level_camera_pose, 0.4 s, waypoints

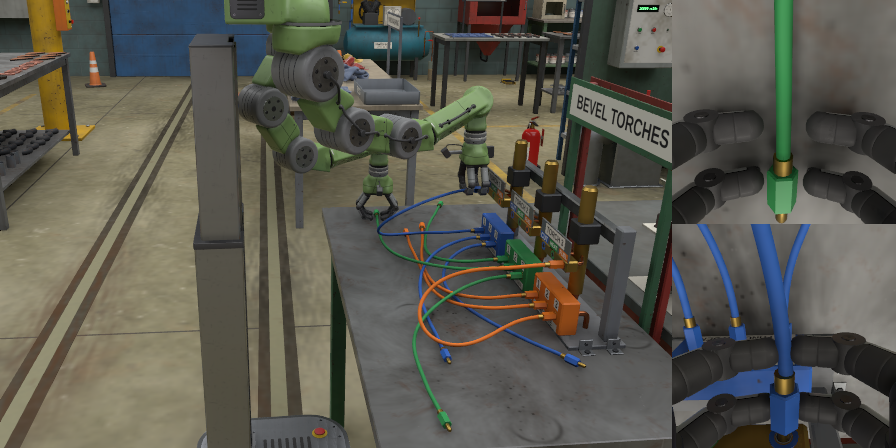R 383 586 1777, 4 100 1, -10 0 99, 3, tips 18 -9 128, 18 10 129, -18 12 129, -18 -13 129. L 135 740 1989, 0 100 5, -100 0 2, 22, tips 19 19 130, 18 -19 130, -18 -19 131, -18 19 131. Base. Camera 738, 0 36 93, 100 -1 0
R596647694504600501490500599003t500500500i500500500m500500500r500500500 L534685747500600505400500502022t500500500i500500500m500500500r500500500 B500500500

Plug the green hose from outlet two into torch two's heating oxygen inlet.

R596646694504600501490500599000t500514491i500477484m500477485r500522486 L534685747500600505400500502018t500496501i500504501m500505500r500495500
